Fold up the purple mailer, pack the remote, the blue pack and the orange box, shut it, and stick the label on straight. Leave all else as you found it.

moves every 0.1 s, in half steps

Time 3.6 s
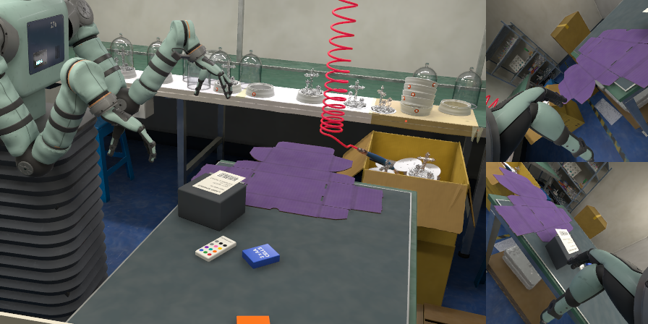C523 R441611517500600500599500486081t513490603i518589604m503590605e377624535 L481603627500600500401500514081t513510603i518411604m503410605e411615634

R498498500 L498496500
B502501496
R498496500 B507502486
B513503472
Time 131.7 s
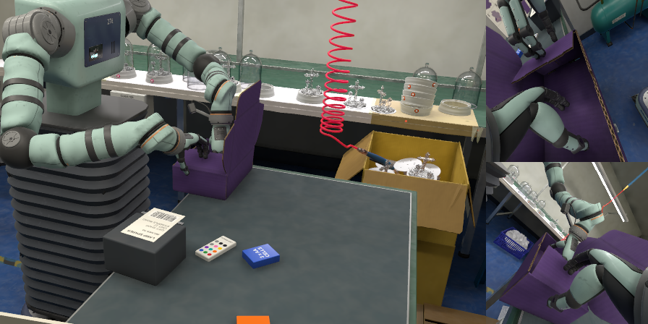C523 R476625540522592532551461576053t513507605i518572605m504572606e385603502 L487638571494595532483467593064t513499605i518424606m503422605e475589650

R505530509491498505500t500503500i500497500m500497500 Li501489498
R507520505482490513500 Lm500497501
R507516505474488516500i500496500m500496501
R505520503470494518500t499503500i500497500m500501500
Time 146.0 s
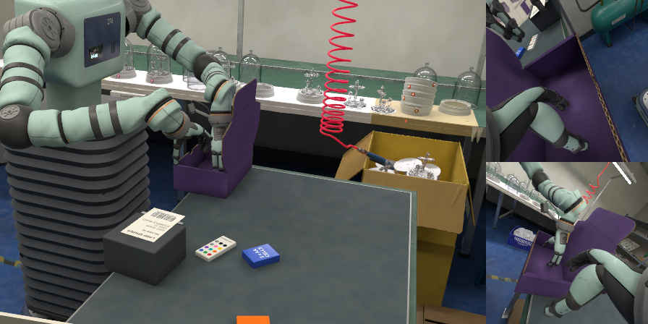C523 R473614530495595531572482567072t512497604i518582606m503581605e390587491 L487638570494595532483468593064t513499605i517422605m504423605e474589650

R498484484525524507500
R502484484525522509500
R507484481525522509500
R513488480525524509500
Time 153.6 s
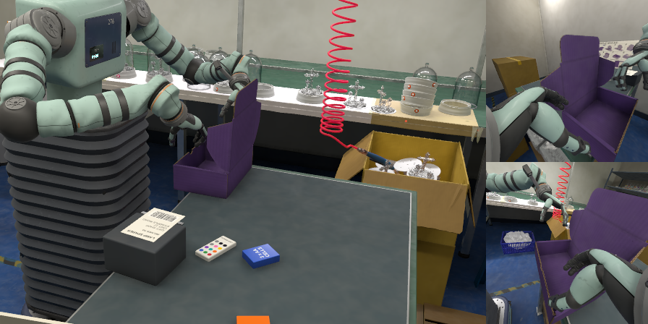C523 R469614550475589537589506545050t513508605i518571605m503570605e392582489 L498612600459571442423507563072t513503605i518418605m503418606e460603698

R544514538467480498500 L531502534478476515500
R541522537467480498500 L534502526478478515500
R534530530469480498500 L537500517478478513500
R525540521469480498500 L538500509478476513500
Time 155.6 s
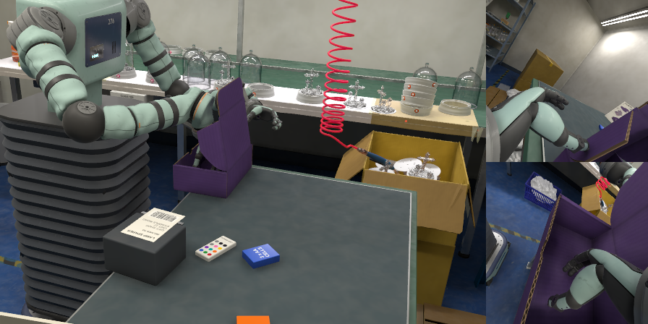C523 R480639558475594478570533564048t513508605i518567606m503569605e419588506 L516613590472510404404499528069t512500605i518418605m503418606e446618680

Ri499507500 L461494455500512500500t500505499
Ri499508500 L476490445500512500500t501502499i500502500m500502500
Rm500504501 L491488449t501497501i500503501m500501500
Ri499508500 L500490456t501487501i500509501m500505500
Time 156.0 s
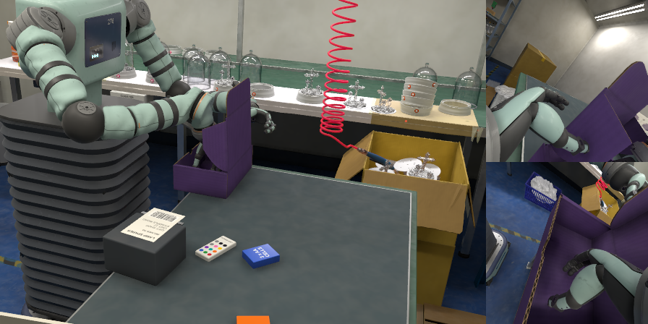C523 R480639558476594478570533564048t513508605i518568605m504570605e419588506 L512612580466510406406500534067t512500605i518421606m503420606e448618675

Ri499509500 L505494465t502474499i500516500m500509499
Rm500504500 L506496471t502472497i500518499m500510499
Ri499510499 L509496477t501485499i500508500m500504500
L509498481t501488496i500508498m500509499
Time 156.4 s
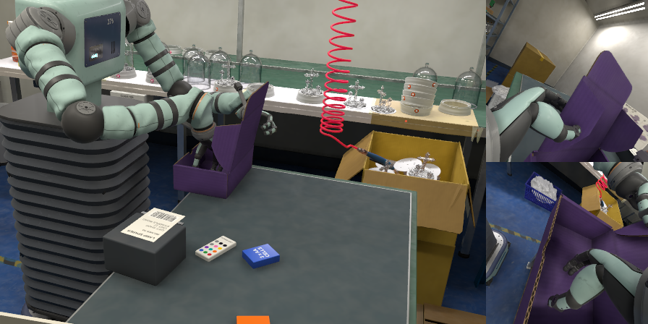C523 R480639557476594478570533564049t513508605i518569605m504571605e419588506 L513611574466510406406499534032t513478604i518437606m503429605e451616670

L508498487t501497499i500502499m500506500
Ri500510500 L505498491t500508500i500496499m500502500
Rm500503501 L503498495t500515502i500490501m500496501
L498498500t500515501i500491501e505498505
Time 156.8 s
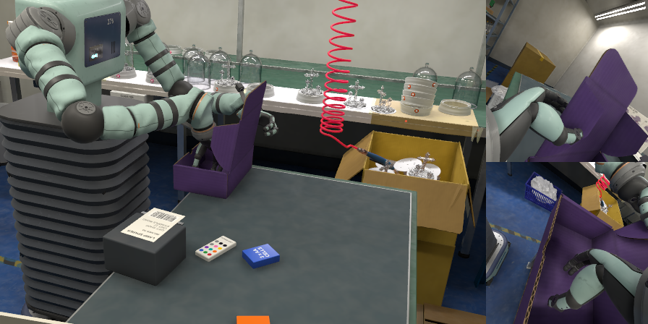C523 R480639557476594478570533564050t513508605i518569605m504571605e419588506 L514611572466510406406499534042t513487605i518433605m503431605e452616668

L485498520t500511500
Ri499511500 L476500546t500507500i500498500
L486500573t500504500
L503498593
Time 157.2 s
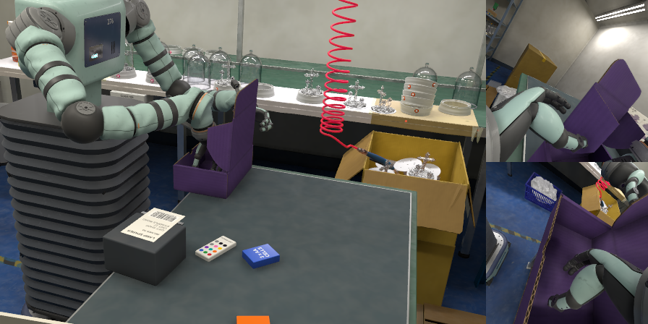C523 R480639557476595478570533564050t513508605i518570605m504571605e419588506 L511611584467511406406499533054t513496604i518430606m503430605e448618678

R498510498 L511498597t500497500
L512498589t500496500
Ri499512499m499502501 L508498555
L503500522
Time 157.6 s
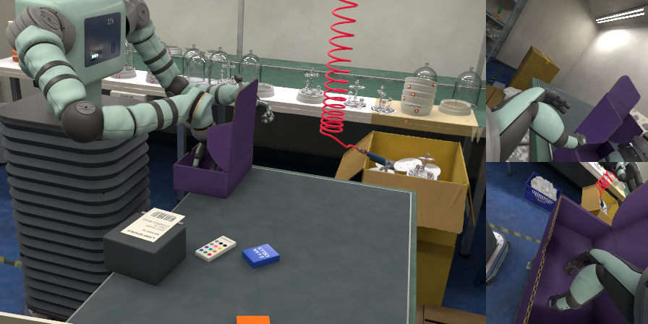C523 R480639557475594478570533564050t513508605i517569605m503571605e419588506 L513611600467510406406499534051t513493604i518430606m503430605e445617689

Ri500512499 L501498506
Rm500502501
Ri500513499
hold
hold
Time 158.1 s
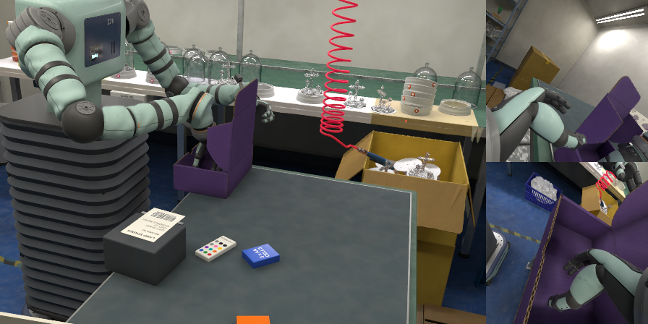C523 R480639557476595478570533564051t513508605i518571605m503571605e419588506 L513611601467510406406499534050t513493605i518430606m503430605e445617690

hold
hold
Ri500509500
Ri500508500
R498508498498502500500 L501498506t500503500i500496500m500496500
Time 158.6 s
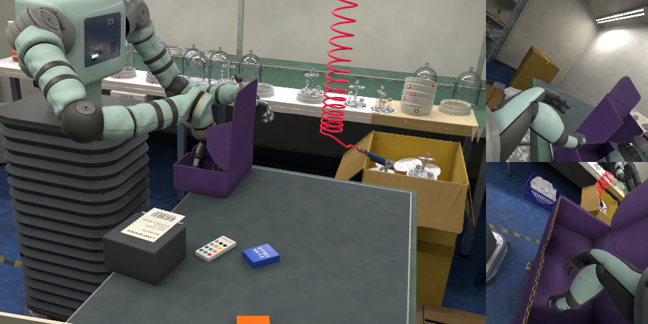C523 R480639557476595479570532564051t513508605i518573605m503571606e419588506 L513611601466510406406499534050t513493605i518430606m503430605e445617690

R499496496503510492500i500507500m500501500 L508492531506500497500t500509500i500490500m500490500
R505486495510518483500 L516488556513498494500t500514500i500486500m500486500
R516486496513522478500i499503500m500499500 L517484566515498494500t500515499i500485499m500485500
R522492495515522478500i500494500 L518482568514498496500
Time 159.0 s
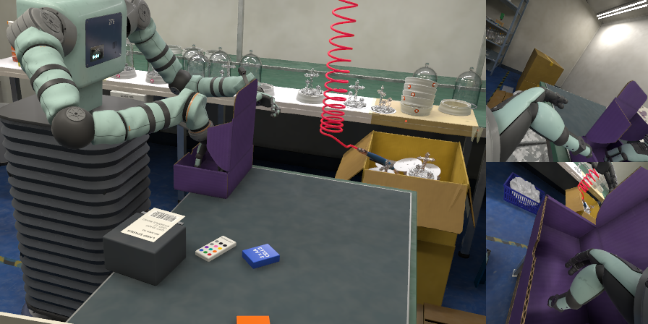C523 R484637557487599489581517556055t513508605i517579605m503572606e414590503 L517610613468520407405500532081t513507604i518413605m503414606e446613698

R525498492515522476500i500492500m500499499 L515484567514498496500
R529504490515522476500i500493500 L517486566515498494500
R531506490515522476500 L519486566515498494500
R531506490513520476500 L517486564516498496500
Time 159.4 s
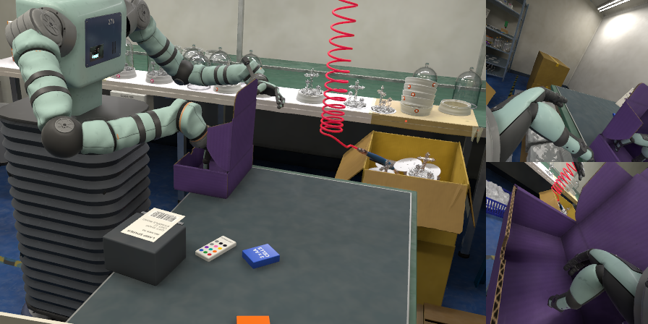C523 R491639555504600502591496542051t512508605i517571605m503571605e407596504 L521607628471532410405499531081t513510603i518412605m503411606e448607709

R535502489508512485500 L517484564514498496500
R539498487 L517484566513498494500
R541498486 L519486566515498494500e504474526
R531492490i500499500 L519486564516498496500e505474523
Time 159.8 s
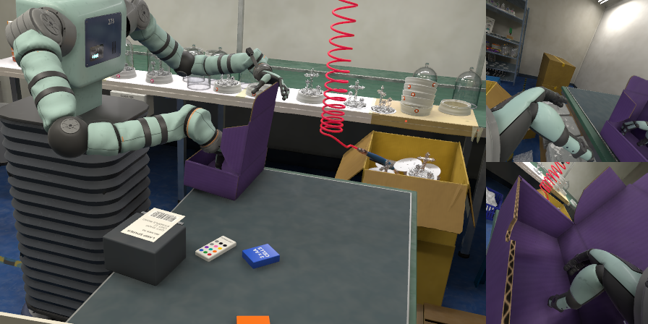C523 R500639553508600504592491539050t512508605i517571605m504571605e410597507 L525605643474543413404500529081t513510603i518412605m503411606e448600716

R487472506t500506500i500495500m500498500 L517486564514498496500
R446448522t501511499i500492500m500496500 L514486559514498496500
R436428521t500499500i500501500m500500501 L505488534508500497500
R443416514m500501500
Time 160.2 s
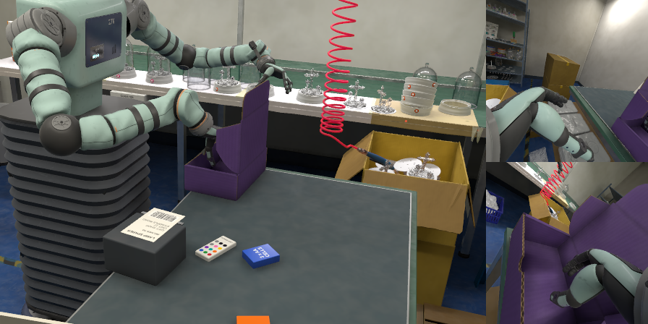C523 R491626556509600504592491538043t513513605i517567605m504569605e407595503 L528603653475549417404500528081t513510603i518412605m503411606e449595721

R452412507m500502500
R456418504
R447450509
R436482517e474500487
